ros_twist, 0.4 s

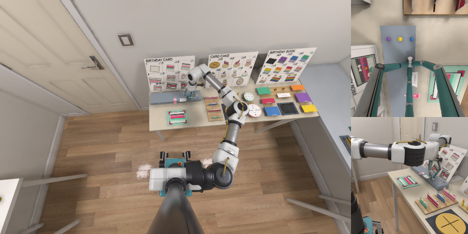R 657 -140 62, 0 0 -100, -90 44 0, 8, tips 0 -9 199, 10 7 200, -9 5 199. Base. Camera 112 -8 985, 36 0 -93, -2 -100 0

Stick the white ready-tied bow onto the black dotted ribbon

twist: {linear: {x: 0.000, y: -0.001, z: 0.003}, angular: {x: 0.00, y: 0.00, z: 0.00}}
gripper: {position: 0.000}
thumb: {thumb_x: 0.000, thumb_y: 0.000, thumb_z: 0.000}
index: {index_x: 0.000, index_y: 0.000, index_z: 0.000}
middle: {middle_x: 0.000, middle_y: 0.000, middle_z: 0.000}
cmd_vel: {linear: {x: 0.000, y: 0.000}, angular: {z: 0.000}}
